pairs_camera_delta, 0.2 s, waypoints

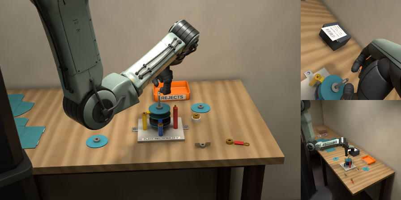R 34 -35 1179, 3 86 51, -39 -46 80, 17, tips 22 31 129, 23 82 131, 8 52 89, -14 49 80. Base. Camera 1528, -5 -88 -47

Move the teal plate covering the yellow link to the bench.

position x=-1 y=+32 z=+18 rotation rx=+0.2 ry=-0.6 rz=+0.1 grip=+1 thumb thumb_x=+0 thumb_y=+0 thumb_z=+0 index index_x=+0 index_y=+0 index_z=+0 middle middle_x=+0 middle_y=+0 middle_z=+0 ring ring_x=+0 ring_y=+0 ring_z=+0 | base forward=+0 left=+0 turn_left=+0.0
